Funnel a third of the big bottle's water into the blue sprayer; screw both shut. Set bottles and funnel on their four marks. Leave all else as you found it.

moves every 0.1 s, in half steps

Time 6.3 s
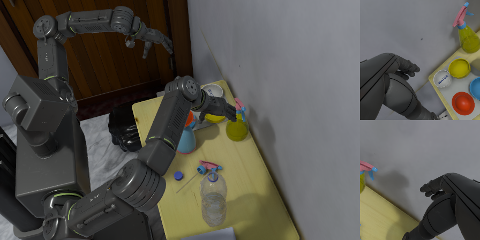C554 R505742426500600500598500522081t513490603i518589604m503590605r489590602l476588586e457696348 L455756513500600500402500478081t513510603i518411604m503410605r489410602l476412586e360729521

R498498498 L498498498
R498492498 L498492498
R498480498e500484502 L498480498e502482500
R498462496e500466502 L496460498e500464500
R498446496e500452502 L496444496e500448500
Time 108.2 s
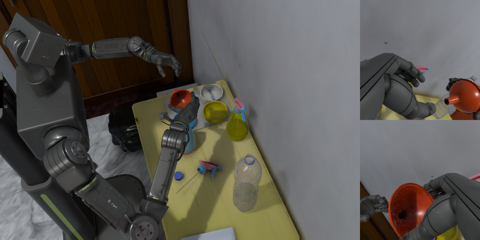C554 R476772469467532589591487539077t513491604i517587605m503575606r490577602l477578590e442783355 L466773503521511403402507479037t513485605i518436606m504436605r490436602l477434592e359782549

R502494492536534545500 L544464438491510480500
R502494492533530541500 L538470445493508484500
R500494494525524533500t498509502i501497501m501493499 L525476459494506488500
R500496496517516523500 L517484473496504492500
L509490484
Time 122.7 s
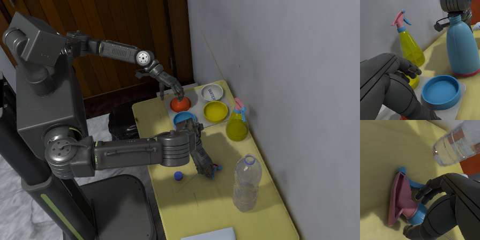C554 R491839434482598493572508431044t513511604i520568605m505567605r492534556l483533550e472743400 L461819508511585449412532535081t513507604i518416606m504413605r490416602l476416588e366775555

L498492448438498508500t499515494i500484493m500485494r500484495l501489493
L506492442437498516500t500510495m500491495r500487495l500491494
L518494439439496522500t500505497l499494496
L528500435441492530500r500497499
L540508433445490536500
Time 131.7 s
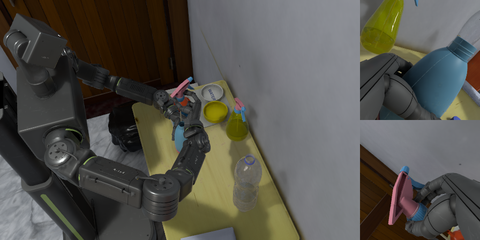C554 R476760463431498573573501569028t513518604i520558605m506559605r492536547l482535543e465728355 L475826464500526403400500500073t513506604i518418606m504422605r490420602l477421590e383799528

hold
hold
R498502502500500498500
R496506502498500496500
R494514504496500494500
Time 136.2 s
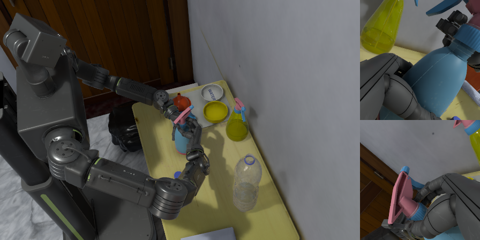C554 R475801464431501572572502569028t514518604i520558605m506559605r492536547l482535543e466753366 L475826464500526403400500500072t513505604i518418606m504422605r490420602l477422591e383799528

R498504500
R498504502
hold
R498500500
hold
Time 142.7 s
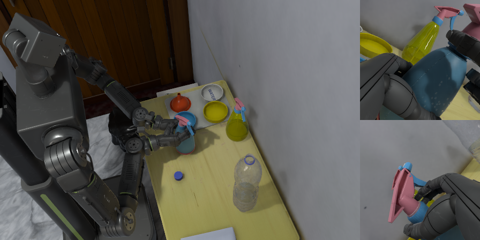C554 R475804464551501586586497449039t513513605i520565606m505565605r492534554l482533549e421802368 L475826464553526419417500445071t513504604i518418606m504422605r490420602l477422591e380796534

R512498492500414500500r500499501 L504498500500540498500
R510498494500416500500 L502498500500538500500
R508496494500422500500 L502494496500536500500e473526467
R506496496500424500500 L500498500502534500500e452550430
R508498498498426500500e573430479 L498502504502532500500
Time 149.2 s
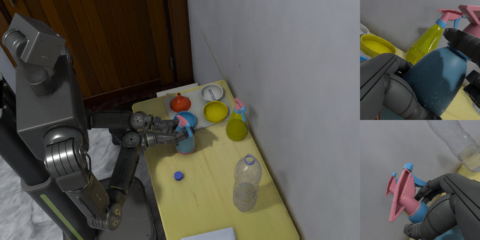C554 R474804464566502575575497434039t513513605i520565605m505565605r491534553l482533548e408808377 L475826464560526424422500438071t513504604i518418606m504422606r489420602l477422591e356808486

R506500494502442500500r500500502 L502500498500528498500
R508500494502422500500l500500501 L504500498500536498500r501505501
R510498494500416498500 L502500500500538500500
R508498494500420498500r500499501 L502498502500536500500
R506498496500428500500 L502494496500534500500r500504500e592438669
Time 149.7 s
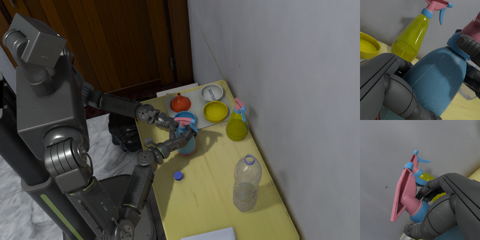C554 R475804464518500598598497483039t513513605i520565605m505565605r492534555l482533550e421798357 L476826463539525412409501460071t513504604i517418606m503422606r490420602l477422591e366806513

R506496498500432500500e558450458 L500496496500532500500e626402680
R506498502498434500500r500500502e579440471 L498500504500530500500
R508504504498436500500 L498504512502528500500
R508504504498436500500e640388503 L498504514504528500500
R508502502498428500500e651370529 L498502506504532500500
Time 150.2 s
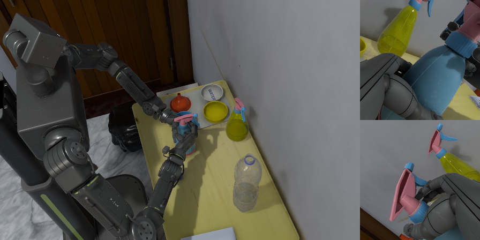C554 R475804465471500596596496529039t513513605i520565605m505565605r492533556l482533550e440783351 L476826463520525405402501480071t515503605i517418606m504422606r490420602l477422591e393784543

R508502500498420500500 L500502500502536500500t496471500
R508502500496426500500 L500500500502534500500
R506500498496440500500 L498500500502528502500
R502498498496462500500i501502499 L496500500502518502500
Rr500500499 L496500498
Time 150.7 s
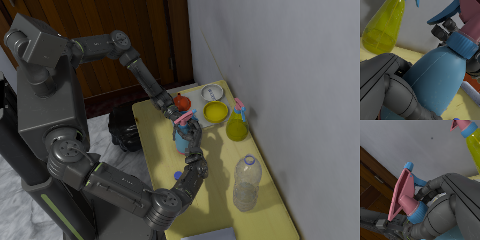C554 R475804464433500574574497567039t513513605i520565605m505565605r492534556l482533550e461763362 L475826464500526403400500500071t514504604i518418606m504422606r490420602l477422591e408771545

R496498500
hold
hold
Ri500502501 Lt496471500
Rt500502500i500500501m500497500
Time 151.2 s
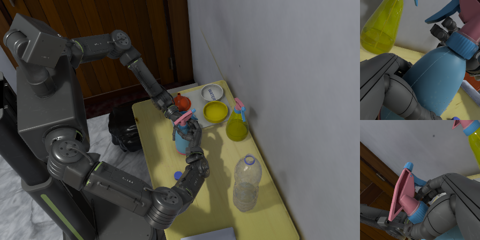C554 R475804464432501573573497568039t513513605i520565605m505565605r492534556l482533550e462762363 L475826464500526403400500500071t513504604i518418606m504422606r490420602l477422591e409770545

Rt500505500i500496501m500495500
Rm500495500
Rt500505500i500495500m500495500
Rt500499500i500494500m500495500
Ri500494500m500499500
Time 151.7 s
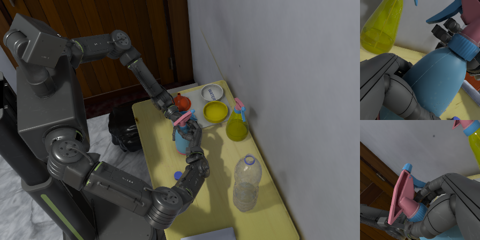C554 R475804464432501573573497568031t513516605i520558606m505559606r492534556l482533550e462762363 L475826464500526403400500500071t512504604i518418606m504422606r490420602l477422591e409770545

Rt500501500i500499500m500499500
Rt501512498i499497499m500495498r500500499
Rt502523494i499492497m500490496r500500498l500500498 Lt499471500
Rt502529491i498487496m500486494r500500497l501500498
Rt502527491
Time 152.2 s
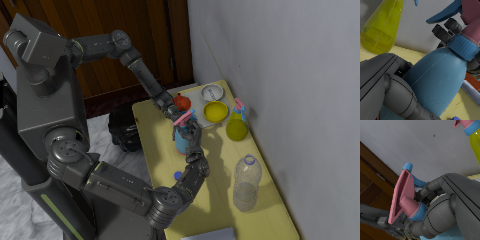C554 R475804464432501573573497568027t513519604i520557605m505558605r492533553l482533548e462762363 L475826464500526404400500500071t512504604i518418606m504422606r490420602l477422591e409770545

Ri498486496m499486495r500500498l501501498
Rr500500498
Rr500500498l500500498
hold
R500500498500506500500i498487496r500500498l500500498 L498500500500496498500
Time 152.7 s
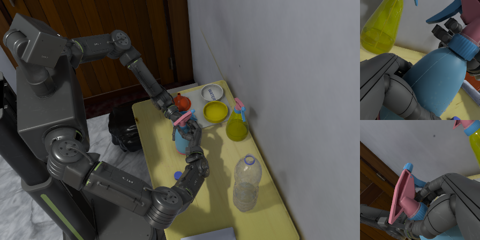C554 R475804464432501573573497568026t513519604i520557605m505558605r492533551l482533546e462762363 L475826464500526404400500500071t512504604i518418606m504422606r490420602l477422591e409770545

R498500498500516500500 L498500500500492498500
R496500498500536500500 L496500498498484498500
R492500496500556500500r500501498l500501498 L494500498498474498500
R490500496500568500500 L494500498500468498500
R488500496500572500500e358630451 L492500498500466500500
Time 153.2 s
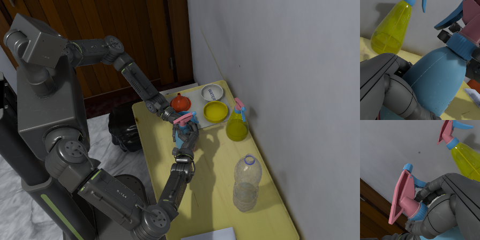C554 R475804465460501592592496540026t513518604i520557605m504557605r492534548l482535543e452772354 L475826464515526405401501485071t513504604i518418606m504422606r490420602l477422591e400778545

R488500498498566500500e333642482 L492500498500468500500e409578467
R488500500500558502500r500501499e299652525 L492502500500472500500e413574457
R490496498504550500500e365594523 L494502500500476498500e424564453
R492502492502548500500e437540514 L494502500500478498500e436556452
R496504494500552500500e484512511 L496502498500478500500t500471500r500505501
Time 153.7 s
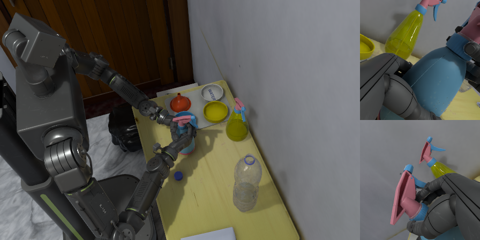C554 R474804464500500600600496500025t511519604i520556605m504558605r492535547l482535543e422796354 L475826464533526409406501467071t513504604i518418606m504422606r490420602l477422591e383792537

R496506496498556502500 L498502498500474500500
R492504500498556502500 L496500498500474500500
R492504502500552502500 L496500500500476500500
R492502502500548502500 L496500500500478500500t499471500r500503500
R494502502500544502500 L496500500500480500500
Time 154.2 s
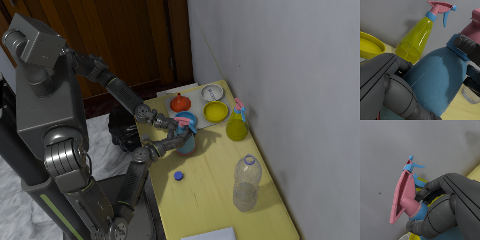C554 R474804464537501593593497463026t512519604i520556605m504558606r492535547l482535543e415801361 L475826464548526416413501451071t513504604i518418607m504422606r490420602l477422591e381793536

R494502502500542502500 L498500500500480500500
R494502502500542500500 L498500500500482500500
R494502502500542500500 L498500500500482500500
R496502502502540500500t504525492m500485494r499501500 L496502500500482500500
R496502502502534500500 L496500500500482500500
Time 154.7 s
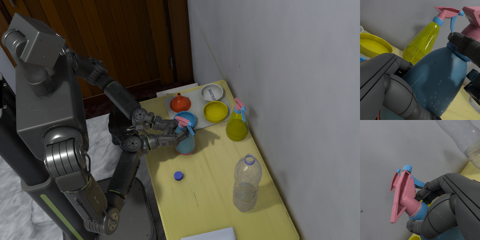C554 R474804464562501578578497438025t512520604i521557605m504559606r492535547l482535543e406807374 L475827464558526422420500440071t513504604i518419607m504422606r490420602l477422591e380795534

R498502502502526500500 L498500500500486498500
R498502500500518502500
R500502500m500483492
L500500502500496500500
hold
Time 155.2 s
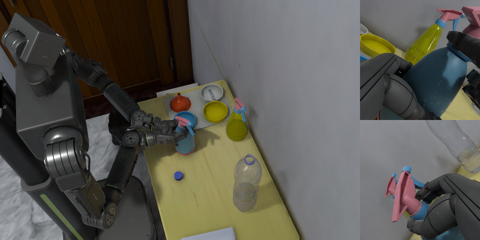C554 R474804464569502573573497431025t512521603i521557605m504560607r491536547l482535543e403808379 L475826464560526424422500438071t513504604i518419607m504422606r490420602l477422591e380796532

hold
R500500500500500500500
hold
R498500498 L500500502
Lt501470500m500508499r500504500
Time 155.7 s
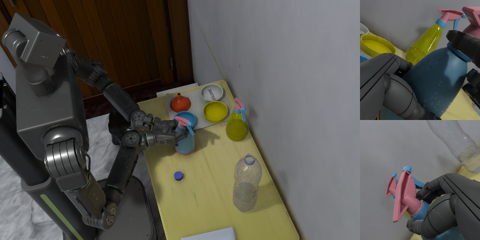C554 R474804464568502573573496432024t512521604i521556605m504559606r491536547l482535543e403808379 L475826464561526425422500437071t513505604i518419607m504422606r490420602l477422591e380797532

hold
R500500500500500500500
hold
Ri497485496m501482492
R498500498
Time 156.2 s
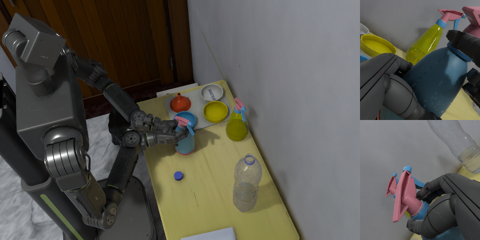C554 R474804464568502573573496432024t513521604i520556605m505558606r491536547l482535543e403808379 L475827464561526425422500437071t513505604i518419607m504423606r490420602l477422591e380797532

R498500500500500500500
R498498500
hold
hold
Rt503517496i498490497m499488495
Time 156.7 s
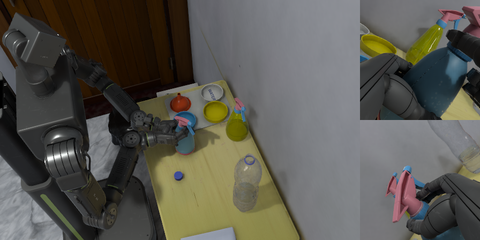C554 R474804464568502573573496432024t513521604i520556606m506558606r491536547l482535543e403808379 L475827464561526425423500437071t513505604i518419607m504423606r490420602l477422591e379797532

Rt501505499i499497499m500496499
Rt500499500i500501500m500501500
Rt500499500i500502500
Rt500499500i500502500m500502500
Rt500498500i500502500m500502500
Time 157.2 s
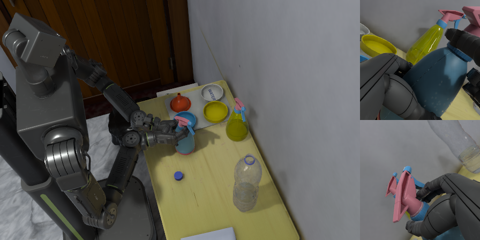C554 R474804464568502573573496432029t512518604i521559606m506561606r491536547l482535543e403808379 L475827464561526425423500436071t513504604i518419607m504423606r490420602l477422591e379797532

Rt500494500i500508500m500506499r500500501l500500501
Rt500491500i499511499m500508499l500499503
Rt500494500i499508499m499506499r500498505
Ri500503500m499502500r500499503l501499505
R500500498r501497504l500500503
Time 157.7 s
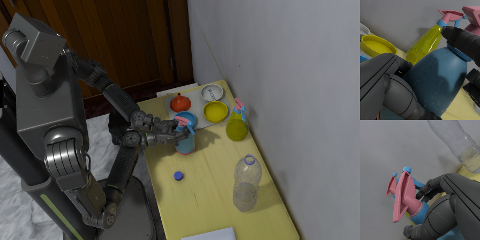C554 R474804464568502573573496432045t512511604i520568605m505568605r491534551l482533547e403808379 L475827464562526426423500436071t513504604i518419607m504422606r490420602l477422591e379797532

R500502496502502500500i500499500r501499503
R498502494502504500500t500500501l500500501
R492502490502504500500r500501503l501499502
R485500483
R475498471
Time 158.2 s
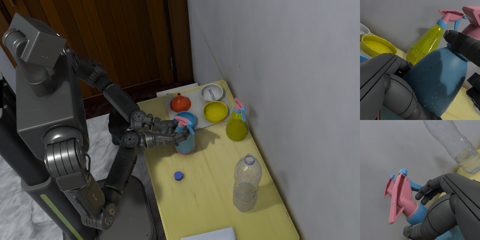C554 R473804462570501572572497431044t512511605i520567605m505568606r492534555l482533550e402808379 L475827464562526426423500436071t513504604i518419607m504422606r490420602l477422591e379797532

R463496461 Lt501470500i498510501r500505501
R454490450
R450486442 L500496500
R462486435 L500488500r500503500
R482492429502500500500 L498480500
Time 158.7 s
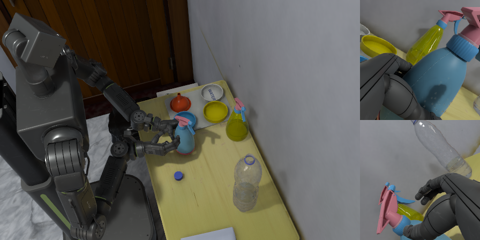C554 R464802451569502572572497431044t512511605i520567605m505568606r492534556l482533550e395806367 L475826464562526426423500436071t513504604i516418606m504423606r490420603l477422591e380797532

R515504420e511472424 L498468506500498500500
R543516411504500498500e529466423 L498460514500496500500
R569526406e543462423 L497456530500492500500
R583530403 L496458548500490500500
R587530405502500498500 L496466566500486500500
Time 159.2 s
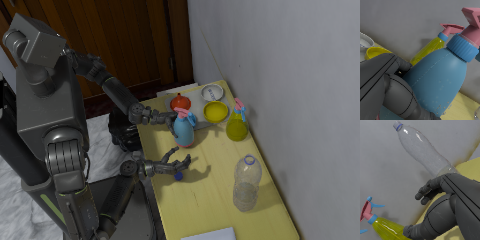C554 R476807431569500573572498431044t512511605i520567605m505568606r492534556l482533550e401799351 L475818470565526429426500433071t513504604i516418606m504423606r490420602l477422591e379793537

R587530407 L495476580500482500500
R587530407 L495490588498480500500
R591532403 L495500588498480500500
R594532401502500502500 L495508580498482500500i501511502r500504501
R594530399e543462469 L496512566500484500500
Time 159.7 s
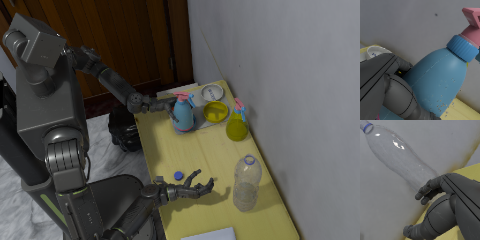C554 R495814410568498573573498432044t512511605i520567605m505568606r492534556l482533550e409790340 L475817489574526438436499423071t512504604i517419607m504422606r489420603l477422591e373788544

R596528399 L496512546
R594528401500502504500 L499508530500492500500
R583524411 L497504516m500508499r500503500
R569520424
R550514446500500502500
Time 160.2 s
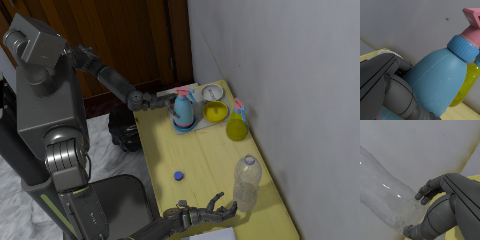C554 R514819391568499573573500432044t512511605i520567605m505568606r492534556l482533550e417784336 L475819494577526441440499420071t512504604i517419607m503422606r489420603l477422591e371787545

R533510463 L498498500
R519504481
hold
hold
R498498500
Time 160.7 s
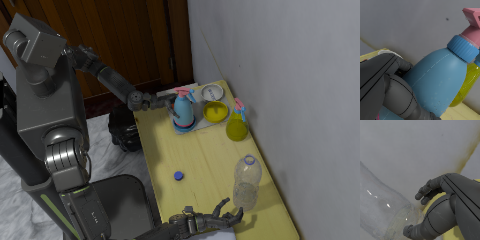C554 R517820387568499573573500432044t512511605i520567605m505568606r492534556l482533550e419784337 L475819494577526441440499420071t512504604i517419607m503422606r489420603l477422591e371787545

hold
hold
L498500500
L498504500500500498500
L498504502
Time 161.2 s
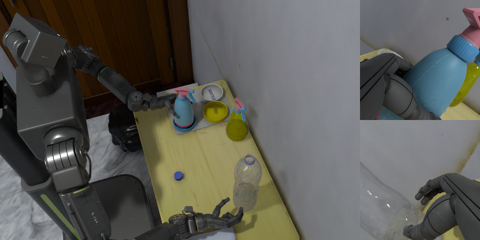C554 R517820387568499573573500432044t512511605i520567605m505568606r492534556l482533550e419784337 L475819494577526441440499420071t512504604i517419607m503422606r489420603l477422591e371787545

L498504502
hold
hold
hold
hold
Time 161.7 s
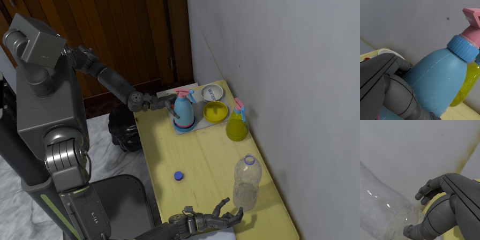C554 R517820387568499573573500432044t512511605i520567605m505568606r492534556l482533550e419784337 L475820494577525441440499420071t512504604i517419607m503422606r489420603l477422591e371788544

L498502500
L498506500
L496510500
L496510502
L498512502
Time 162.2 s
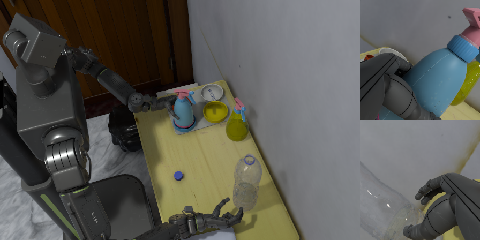C554 R517820387568499573573500432044t512511605i520567605m505568606r492534556l482533550e419784337 L475822495577525441440499420071t512504604i517419607m503422606r489420603l477422591e371788544

L498512500
L498512500
L498512500t503470500
L498512500
L498510500
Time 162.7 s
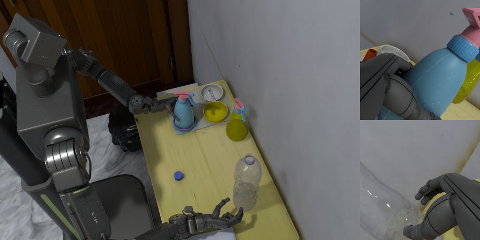C554 R517820387568499573573500432044t512511605i520567605m505568606r492534556l482533550e419784337 L475825494577525441439499420071t513504604i517419607m503422606r489420603l477422591e371790542

L496510500
L498498500
hold
hold
hold
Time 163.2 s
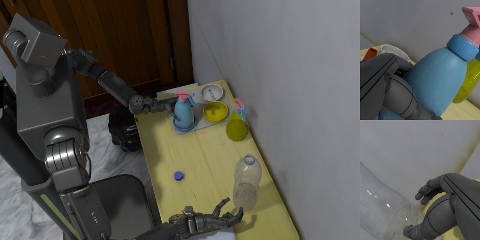C554 R517821387568499573573500432044t512511605i520567605m505568606r492534556l482533550e419784337 L475825494577525441440500420071t514504604i518419607m503422606r489420603l477422591e371790542

hold
hold
hold
Rt500497500i500505500m500502500
Rt500484500i500518498m500512499r499500508l500499503
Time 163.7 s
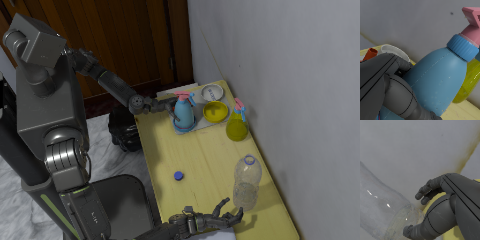C554 R517820387568499573573500432047t512510605i520570605m505568606r492534556l482533550e419784337 L475825494577525441440499420071t513504604i518419607m503422606r489420603l477422591e371790542

Rt500470494i499532491m499527494r498513531l499503520
Rt500465486i498534487m499535489r496547541l496527537
Rt499473485i498526486m498531487r498572525l492562526
Rt499485489r500561506l491570501
Rt501494495m499509494l495550483
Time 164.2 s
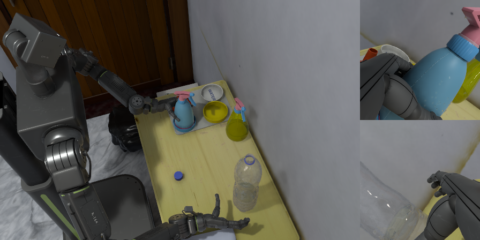C554 R517820387568499573573500432081t511471591i518609590m503609593r489601594l474595580e419784337 L475825494577525441440499420071t513504604i518419607m503422606r489420603l477422591e371790542

Rt501497497r501515492 Lt501471500
Rt501500500i500499501m500498501r500501501l503499501 Lt500475501i500509502m500507500
R504498504t500507506i500493506m500492507r500497503l502496504 Lt500490501i500504501m500503500r500501500
R510496510t500509508m500494505r500497503l501497503 Lt501500500i500499500m500499500r500499500
R521496523t500506504i500497502m500499500r500498501l500499501 Lt500501500i500499500m500499500r500499500l500499500
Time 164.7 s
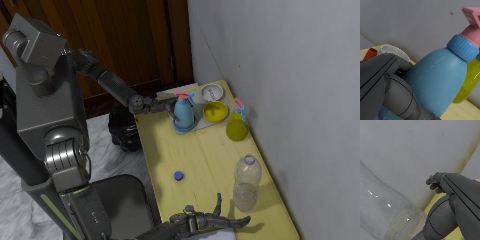C554 R519820388568499573573500432081t513476596i518604595m503604596r490604593l476599577e419784337 L475825494577525441440499420075t513506604i518417606m503421606r489419602l477422591e371790542

R533496535500498500500t500499499i500499501m500497501r500496503l500498502 Lt501501501i500498500m500498500r500498500l500498499
R541496543t500499499i500496503m500495503 L496498502t501501501i500498500m500498500r500498500l500497499
R542494546t500501501i500497503m500496504 L494496504t501502500i500495498m500495500r500495500l500496498
R539496541t500503502i500496503m500497503 L490490508t501506497i500486493m500485497r500489498l498484490
R533496537t500504502i500499500m500501500 L482484511t499511494i500482489m500481494r500486495l500487492
